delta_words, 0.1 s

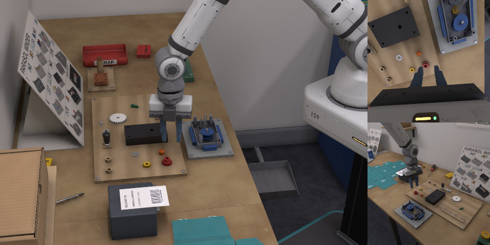R -30 938 1380, 1 100 1, 100 -1 -7, 28. Base. Camera 1020, 0 54 84, 100 0 0

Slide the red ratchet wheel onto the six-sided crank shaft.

R left 11 down 21 near 12 cw 2 B500500500
